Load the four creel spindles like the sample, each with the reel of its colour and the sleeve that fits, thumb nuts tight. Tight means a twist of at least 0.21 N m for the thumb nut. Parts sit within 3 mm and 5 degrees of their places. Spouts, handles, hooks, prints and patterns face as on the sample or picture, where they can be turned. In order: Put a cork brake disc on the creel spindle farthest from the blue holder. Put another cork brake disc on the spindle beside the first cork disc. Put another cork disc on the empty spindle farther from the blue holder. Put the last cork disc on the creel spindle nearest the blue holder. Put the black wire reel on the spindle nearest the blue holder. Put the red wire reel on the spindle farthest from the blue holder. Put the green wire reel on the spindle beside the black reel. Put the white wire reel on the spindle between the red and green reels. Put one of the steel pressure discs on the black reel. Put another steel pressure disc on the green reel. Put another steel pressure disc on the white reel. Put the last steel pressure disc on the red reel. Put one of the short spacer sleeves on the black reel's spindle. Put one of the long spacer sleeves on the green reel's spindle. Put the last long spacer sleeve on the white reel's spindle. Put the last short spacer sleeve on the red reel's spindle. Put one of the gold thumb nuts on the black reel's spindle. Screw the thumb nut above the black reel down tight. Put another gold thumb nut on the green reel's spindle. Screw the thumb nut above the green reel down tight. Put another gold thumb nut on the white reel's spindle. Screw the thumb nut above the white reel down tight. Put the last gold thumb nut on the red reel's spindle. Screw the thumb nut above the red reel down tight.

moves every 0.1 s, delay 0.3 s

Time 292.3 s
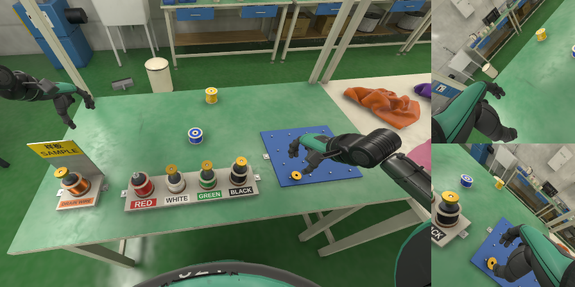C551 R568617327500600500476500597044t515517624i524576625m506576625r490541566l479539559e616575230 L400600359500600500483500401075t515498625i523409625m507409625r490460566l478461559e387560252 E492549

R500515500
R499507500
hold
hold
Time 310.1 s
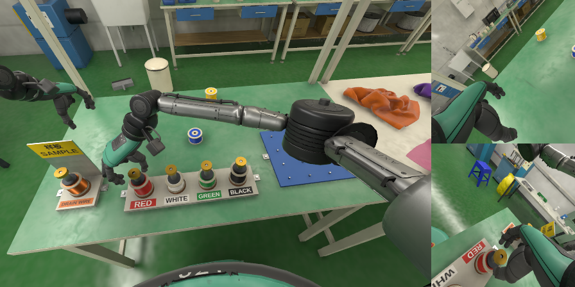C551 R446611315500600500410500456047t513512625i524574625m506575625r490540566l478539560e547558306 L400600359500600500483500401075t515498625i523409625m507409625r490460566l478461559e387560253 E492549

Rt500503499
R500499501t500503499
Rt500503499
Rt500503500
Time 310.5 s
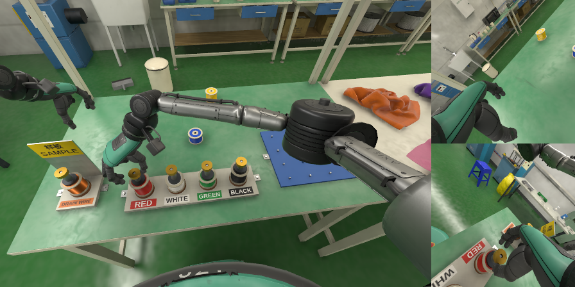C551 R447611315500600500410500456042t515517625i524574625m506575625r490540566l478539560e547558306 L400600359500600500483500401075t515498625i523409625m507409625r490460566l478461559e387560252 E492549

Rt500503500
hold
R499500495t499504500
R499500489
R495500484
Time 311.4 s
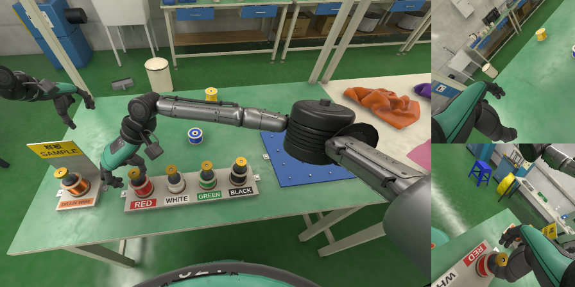C551 R445611311500600500410500456048t514511625i524574625m506575625r490540566l478539560e546559305 L399600359500600500483500401075t515498625i523409625m507409625r490460566l478461559e387560252 E492549

R483500511t493514498e482488500
R493500518t491508498e489488502
R503500519
R512500516t498496501
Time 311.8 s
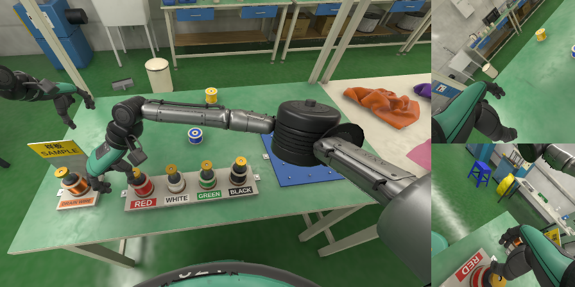C551 R438611310500600500410500456034t518526623i524574625m506575625r490540566l478539560e540556305 L400600359500600500483500401075t515498625i523409625m507409625r490460566l478461559e387560253 E492549

R518500512t500492502
R521501505t501488502
R520501497t503487502
R515501489t506489502
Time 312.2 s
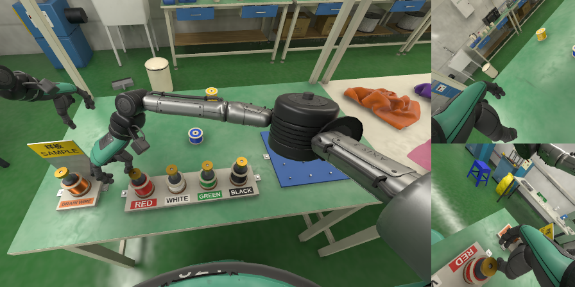C551 R440611316500600500410500456028t512531622i524574625m506575625r490540566l478539560e539555305 L400600359500600500483500401075t515498625i523409625m507409625r490460566l478461559e387560252 E492549

R507500483t507494501
R497500481
R488500483t501503500
R483500488
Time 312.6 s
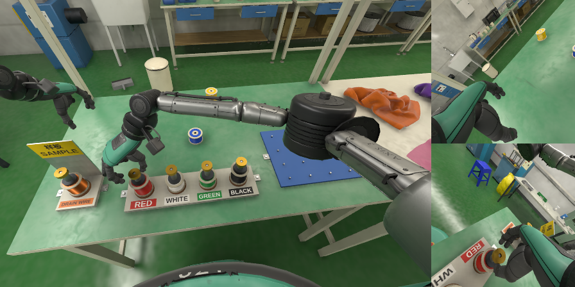C551 R446611315500600500410500456043t514516625i524574625m506575625r490540566l478539560e546556306 L400600359500600500483500401075t515498625i523409625m507409625r490460566l478461559e387560252 E492549

R480499495t498508499
R480499503t495511499
R484499511t492511499e482495497
R493499517t491507499
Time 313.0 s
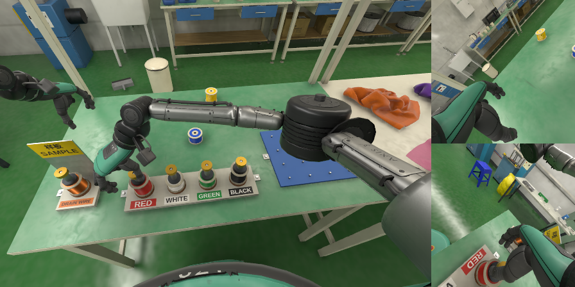C551 R442612309500600500410500456049t521511625i524574625m506575625r490540566l478539560e545556306 L400600359500600500483500401075t515498625i523409625m507409625r490460566l478461559e387560252 E492549

R503499521t491502499
R512501519t493497500
R519501514t496493500
R522501506t499490501
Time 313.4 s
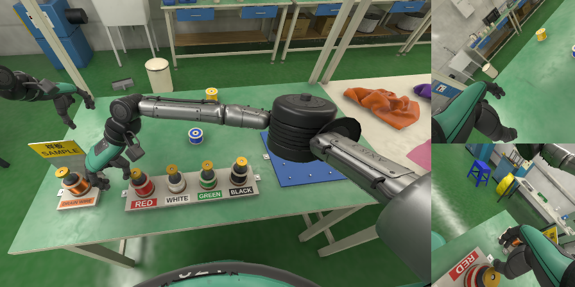C551 R438611312500600500410500456032t516527623i524574625m506575625r490540566l478539560e539555305 L400600359500600500483500401075t515498625i523409625m507409625r490460566l478461559e388560253 E492549

R521501498t503489502
R515501490t505491502
R506500485t506495501
R496499483t505498501
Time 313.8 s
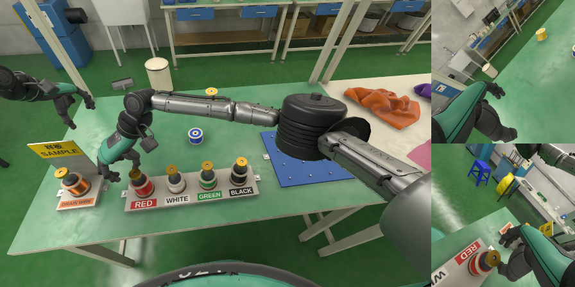C551 R444611317500600500410500456037t508523623i524574625m506575625r490540566l478539560e543555306 L400600359500600500483500401075t515498625i523409625m507409625r490460566l478461559e387560252 E492549

R489500484t505501500
R483500488t504504500
R479499493t502509500
R480499501t498513499e480496497
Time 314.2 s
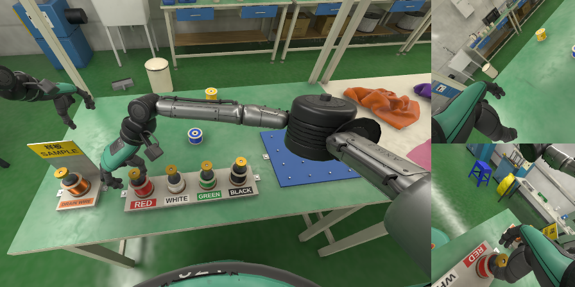C551 R445612311500600500410500456050t515510625i524574625m506575625r490540566l478539560e546556306 L400600359500600500483500401075t515498625i523409625m507409625r490460566l478461559e387560252 E492549

R484499510t494514499
R492500518t492512499
R502500521t490505499
R512501519t490499500
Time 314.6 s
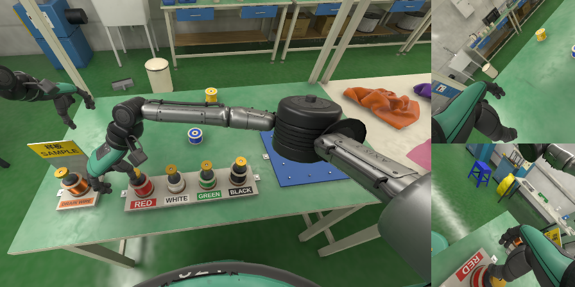C551 R439612309500600500410500456044t525516625i524574625m506575625r490540566l478539560e541556306 L400600359500600500483500401075t515498625i523409625m507409625r490460566l478461559e387560253 E492549

R519501515t491494501
R522502508t494489502
R522502499t500485502
R518501496t504486502
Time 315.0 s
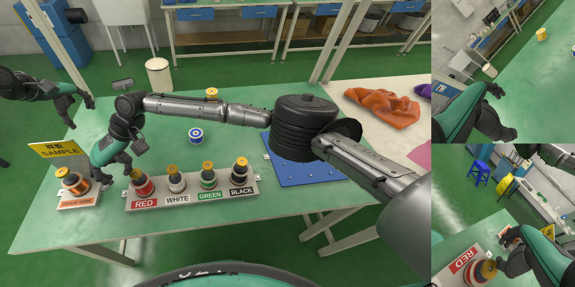C551 R440611315500600500410500456027t513533622i524574625m506575625r490540566l478539560e540555305 L400600359500600500483500401075t515498625i523409625m507409625r490460566l478461559e388560252 E492549

R514498498t507491501
R508497501t506496501
R504498502t504502500
Rt502504500
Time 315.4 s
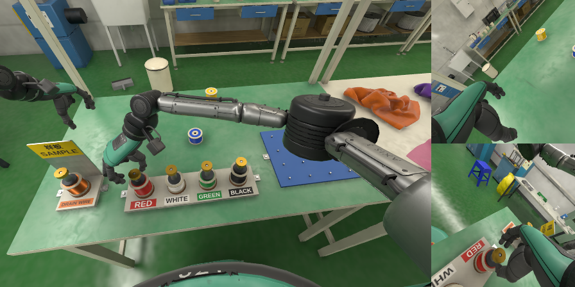C551 R447612316500600500410500456042t510517624i524574625m506575625r490540566l478539560e546556306 L400600359500600500483500401075t515498625i523409625m507409625r490460566l478461559e387560252 E492549

hold
hold
hold
hold
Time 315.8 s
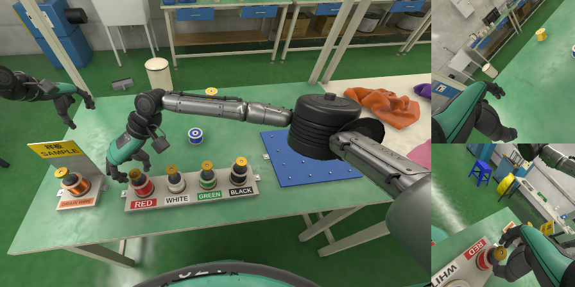C551 R449611316500600500410500456041t515519624i524574625m506575625r490540566l478539560e549556307 L400600359500600500483500401075t515498625i523409625m507409625r490460566l478461559e387560252 E492549

hold
R500500499
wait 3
R500499500500484500500t500505500i500495500m500495500
R500499500500471500500t500511500i500490500m500489500
R499499500500475501500t500512500i500489500m500488500
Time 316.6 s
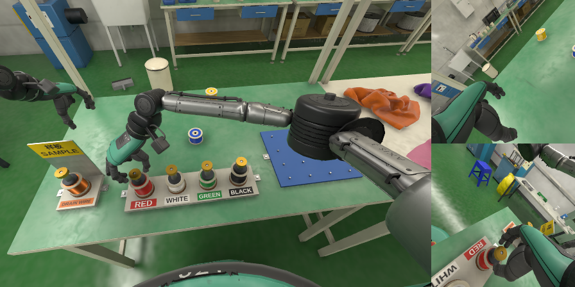C551 R449611316500600500410500456040t515519624i524574625m506575625r490540566l478539560e549556307 L400600359500600500483500401075t515498625i523409625m507409625r490460566l478461559e387560252 E492549

Rt500505500i500495500m500495500
R501500500500498500500t501510497i499497499m500498498r500500499l501500499
R501500500t502525490i498490496m500491495r500500497l501500497
Rt504538482i497483493m500483491
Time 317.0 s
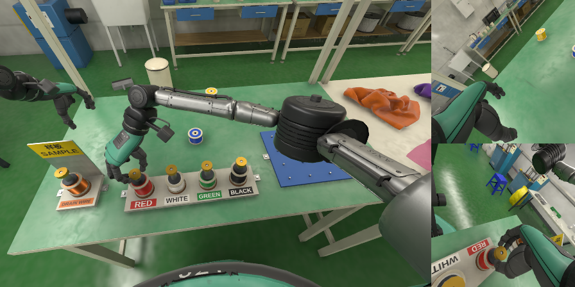C551 R448611316500600500425500434026t515526625i524567625m506567626r490540566l478539560e542556305 L400600359500600500483500401075t515498625i523409625m507409625r490460566l478461559e387560252 E492549

R500500500500502500500i497481493r500500497e502496502
R500499499500511500500t503537483i497479493m499480491r500500497l501500498
R500499499500521499500l501500498
R500499499500526500500m499481492r500500497l501500498
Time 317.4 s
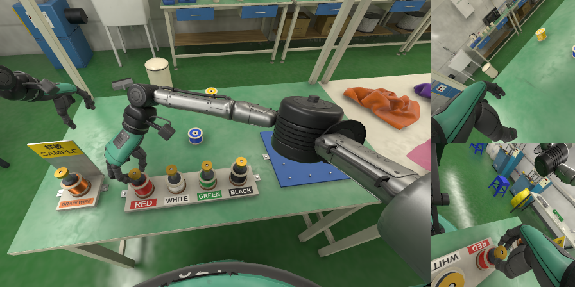C551 R449611316500600500426500432022t516529623i524567625m506567624r490540563l479539557e541556305 L400600359500600500483500401075t515498625i523409625m507409625r490460566l478461559e387560252 E492549

R500499499500528500500r500500497l500500498
R499500499500528500500
R499500500500528500500t506538482r500501498l500500498
R499500500500528500500
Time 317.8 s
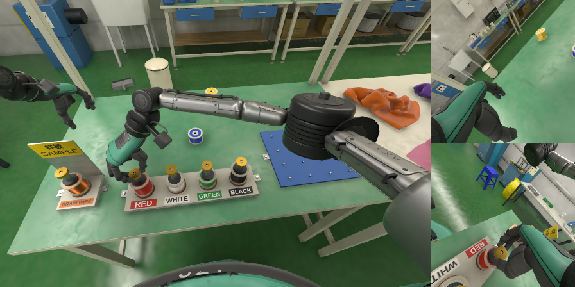C551 R449611316500600500413500451022t514529624i525566625m505566624r491540560l479539555e547556307 L400600359500600500483500401075t515498625i523409625m507409625r490460566l478461559e387560252 E492549

R499500500500528500500e510491504
R499500500500528500500t508538482r499501499l500501499
R499500500500526500500
R499500500500517500500
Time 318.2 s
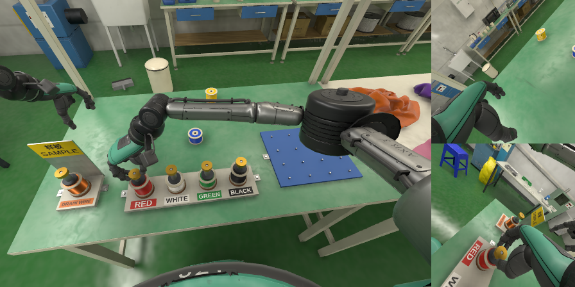C551 R448611316500600500401500487022t513529624i525565625m506566625r491540558l479539553e554554308 L400600359500600500483500401075t515498625i523409625m507409625r490460566l478461559e387560252 E492549

R499500500500508500500t509538482r500501499l500501499
hold
hold
R499500500500512499500r500502499l500501499
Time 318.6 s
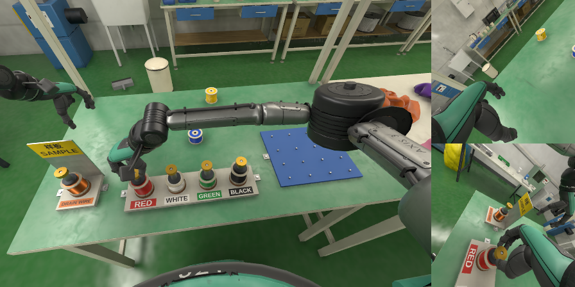C551 R448611316499600500402499520022t513529624i525565625m506566625r490541557l479540552e556552309 L400600359500600500483500401075t515498625i523409625m507409625r490460566l478461559e387560252 E492549

R499500500500525499500
R499500500500533499500
R499500500500534499500
R499500500500534499500t510539481
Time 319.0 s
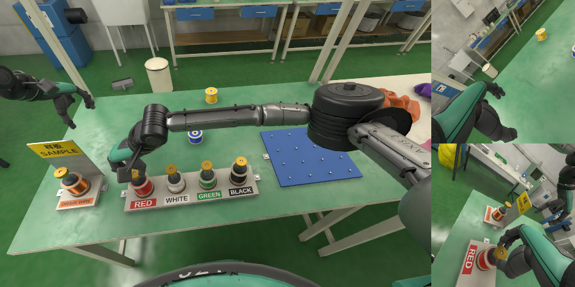C551 R448611316500600500405500531022t514528624i525565625m506566625r490543556l478542551e556553308 L400600359500600500483500401075t515498625i523409625m507409625r490460566l478461559e387560252 E492549

R499500500500534499500e481508495
R499500500500534499500
R499500501500532499500
R500500501500521499500
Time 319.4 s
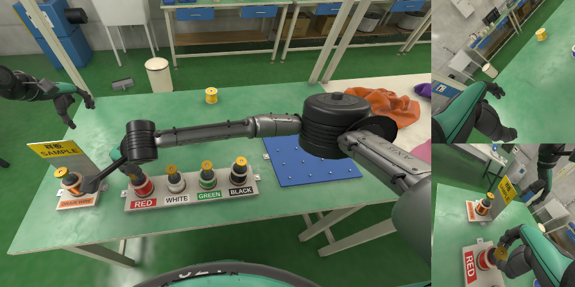C551 R448611316500600500424500565022t512529624i525564625m506566625r490543555l478542550e552557307 L400600359500600500483500401075t515498625i523409625m507409625r490460566l478461559e387560252 E492549

R500500501501510499500t515539481m498480491
hold
hold
Rt517539481
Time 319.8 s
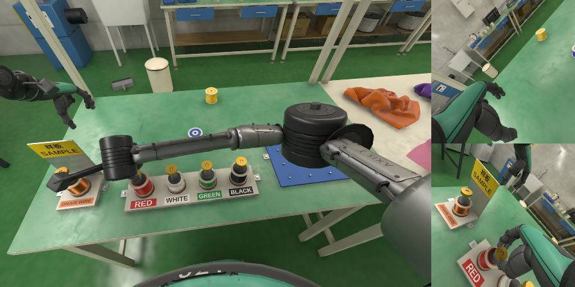C551 R448611316499600500455500589021t509529623i526564625m507567625r490543555l478542550e545560305 L400600359500600500483500401075t515498625i523409625m507409625r490460566l478461559e387560252 E492549

R501500501499494499500t509521493i497491497m501490496
R501500501499483499500t499500500i500499500m501500500
R501500501500473500500t499499500i500501500m500501500e519491507
R501500501500469500500t499499500i500501500m500502500
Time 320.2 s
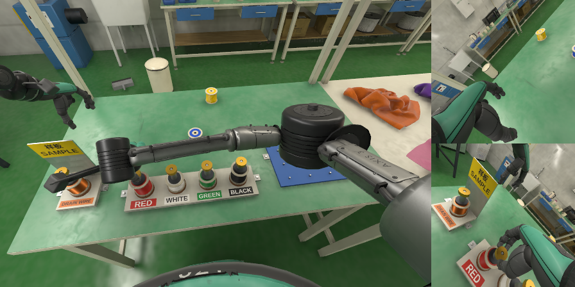C551 R448611316500600501456499590021t510529624i526564625m504566625r490543555l478542550e545560305 L400600359500600500483500401075t515498625i523409625m507409625r490460566l478461559e387560252 E492549

R501500500500469500500t499500499i500502500m500503500
R500500500499469500500t499499499i500502500m500503500
R500500500499468501500t501492500i499508500m500508500r500498504l500498503
R500500501499468501500t503492500i499508500m501506500l500499503e509488504
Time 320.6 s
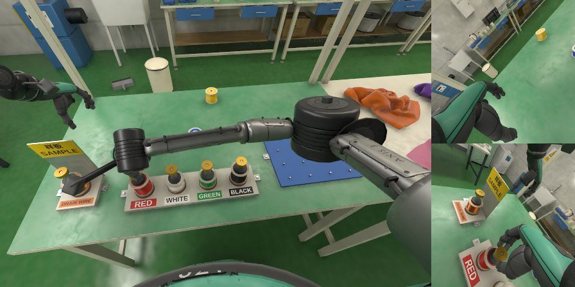C551 R448611316500600501431500572026t511525624i526566625m504567625r490543555l478542550e551557307 L400600359500600500483500401075t515498625i523409625m507409625r490460566l478461559e387560252 E492549

R501499501500475501500t504495500i498505500m502503500r500498507l501498506
R500499501500487501500t503500500r500500504l501499503
R501500500500496500500r500500504l501498503
Rt501501500l501499503
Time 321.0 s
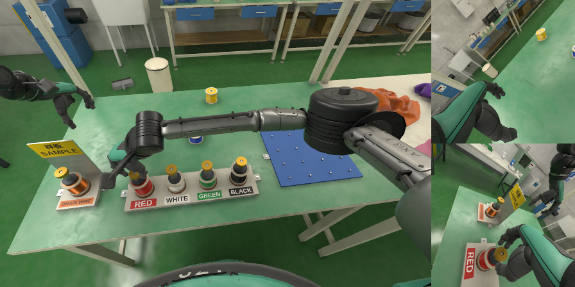C551 R448611316500600500405500531041t512519624i525574625m505575625r490542559l478541553e556552309 L400600359500600500483500401075t515498625i523409625m507409625r490460566l478461559e387560252 E492549

Rt501500500r500500502
Rr500500502l500500502
hold
Rt501504500i500495500m500495500r500499502l500500501
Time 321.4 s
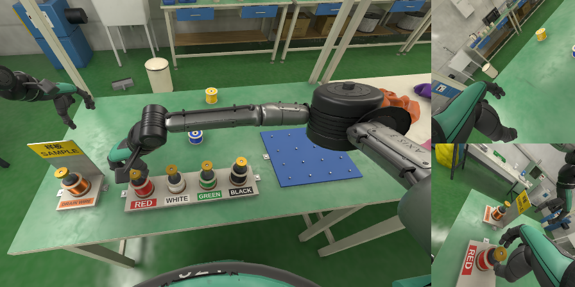C551 R448611316500600500403500524039t514520624i524574625m506574625r490541564l479539558e556552309 L400600359500600500483500401075t515498625i523409625m507409625r490460566l478461559e387560252 E492549

Rt500510500i500490500m500489500
Rt500511500i500489500m500489500
Rt500510500i500491500m500493500
Rt501504499i499498499m500497499r500500499
R500500499t502520493i498491496m499490495r500500497l500501498
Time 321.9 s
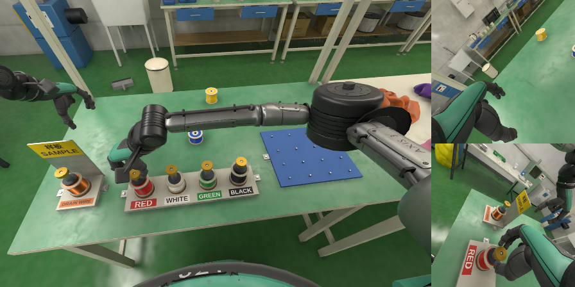C551 R448611316500600500403500525028t515525624i524568625m506567625r490540566l479539559e556552309 L400600359500600500483500401075t515498625i523409625m507409625r490460566l478461559e387560252 E492549

Rt504535485i497484493m499483491l501500497
Rt505538483i497481493m499481491r500500497l501500497
R500499500500504500500t505538482i497480493m500481491r500500497l501500497
R500499499500512500500t504538483
R499500499500519500500r500500497l500500498
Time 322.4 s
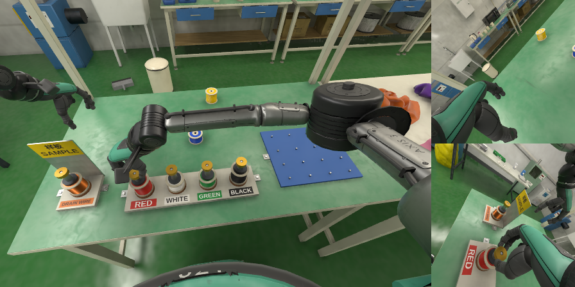C551 R448611316500600500403500525023t515527624i524565625m506565625r490540564l479539558e556552309 L400600359500600500483500401075t515498625i523409625m507409625r490460566l478461559e387560252 E492549

R499500499500521500500m498480491r499500497l500500498
R500500499500522500500
R500500500500522500500t510538483r500501497l500501498
R500500501500522499500e489504498
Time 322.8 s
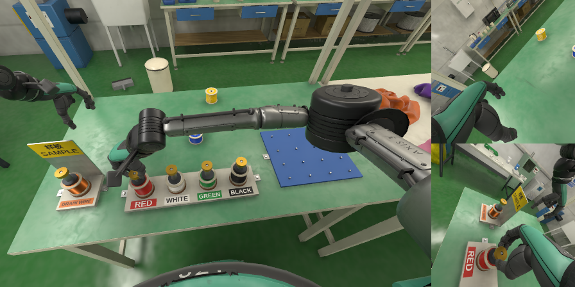C551 R448611316500600500407500538023t512527624i523565625m507566625r491540561l479539555e556553308 L400600359500600500483500401075t515498625i523409625m507409625r490460566l478461559e387560252 E492549

R500500501500522499500t515538483i498483494m500479490r500501498
R500500501501517499500t517538483r499501499l500501499
R501499500500510500500
Rt520538482m497478489r500501499l500501499
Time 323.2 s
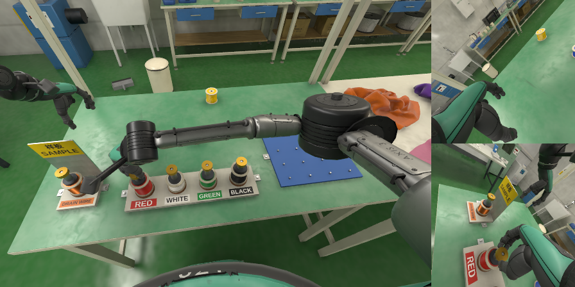C551 R448611315500600500422500563021t506528623i524563624m506566625r490541558l479540552e553556307 L400600359500600500483500401075t515498625i523409625m507409625r490460566l478461559e387560252 E492549

hold
Rt521538482m497477489r500501499l500501499
hold
Rt521538481i495483493
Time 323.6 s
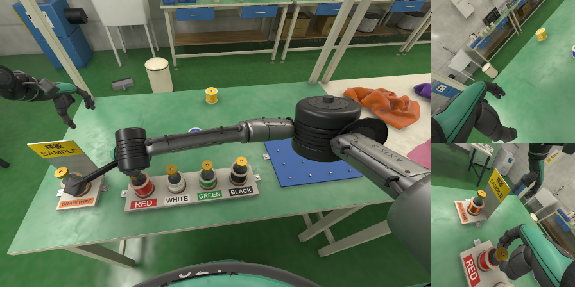C551 R448611315499600500433500574020t505529623i526562624m508567625r490542557l478541552e550557307 L400600359500600500483500401075t515498625i523409625m507409625r490460566l478461559e387560252 E492549

Rt512521494i497491497m499488496
Rt499500500i500499500m499500500
R500500500t499499500i500501500m499501500
R500500500t500499500i500501500m500501500
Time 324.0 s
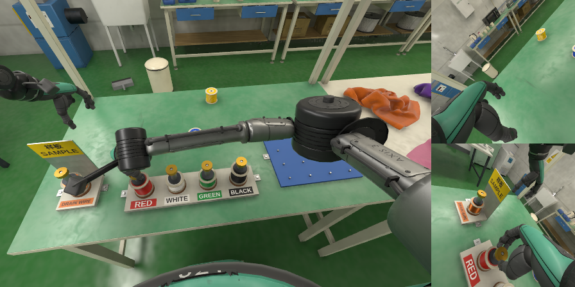C551 R448611315500600500433500574021t507529623i526562625m507566625r490542556l478542551e550557307 L400600359500600500483500401075t515498625i523409625m507409625r490460566l478461559e387560252 E492549

Rt501499500i500502500m500501500
Rt501498500i500503500m500502500
Rt504491500i500509500m500509499r500499504l501498503
Rt507487501i498516500m500513500l500499503
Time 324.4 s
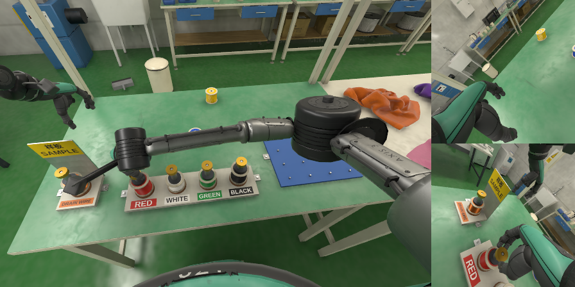C551 R448611315500600500433500574025t506526623i526564625m506569626r490542556l478542551e550557307 L400600359500600500483500401075t515498625i523409625m507409625r490460566l478461559e387560252 E492549

Rt507490501i498512500m500509500r500497504l501498506
Rt505495501m500503500r500499505l500499504
Rr500500504
Rr500500504l500500502
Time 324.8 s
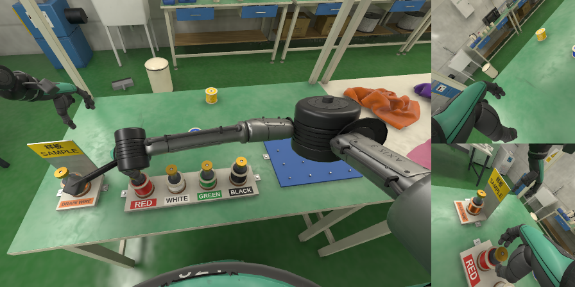C551 R448611315500600500433500575046t511516624i525576625m506579625r490541559l478541553e550557307 L400600359500600500483500401075t515498625i523409625m507409625r490460566l478461559e387560252 E492549

R502489502500498500500
R504471505500495500500t501501500r500500502l501500502
R511457513500491500500
R520456523500488500500r500500501e527474509
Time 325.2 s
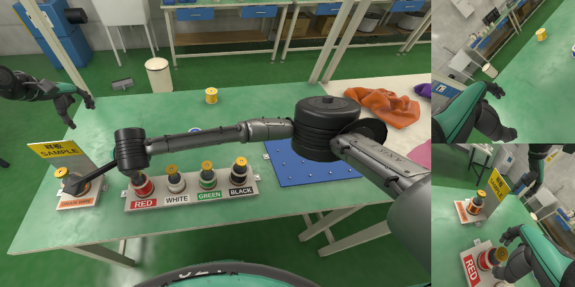C551 R448610315500600500433500574051t514514624i524579625m506580625r490540565l478539558e550557307 L400600359500600500483500401075t515498625i523409625m507409625r490460566l478461559e387560252 E492549

R528461531500486500500l500500501e535475507
R531467535500486500500e536479504
R529477533500488500500
R525487529500491500500
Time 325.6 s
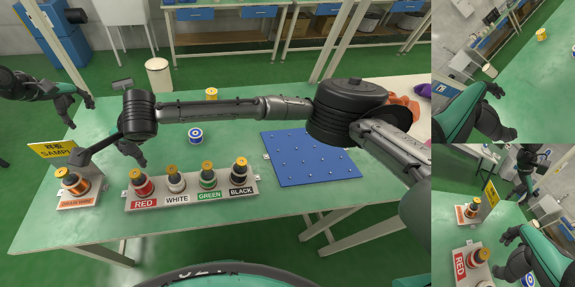C551 R453595322500600500424500565050t515514624i524579625m506580625r490540566l479539559e556551309 L400600359500600500483500401075t515498625i523409625m507409625r490460566l478461559e387560252 E492549

R517495519500494500500
R508499509
hold
hold
